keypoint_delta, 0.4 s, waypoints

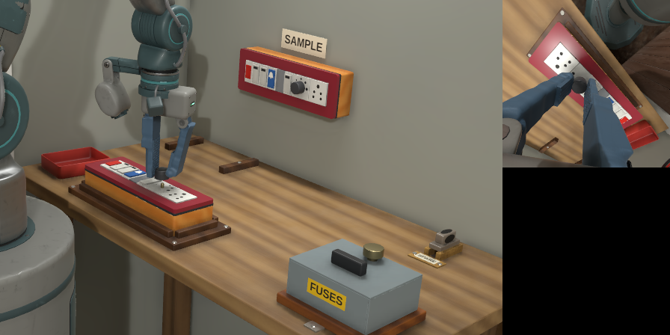R -131 488 1361, -1 100 -1, -96 -1 28, 22. Camera 581, 2 33 94, 100 -7 0

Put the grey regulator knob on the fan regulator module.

R501502498479501510522501497
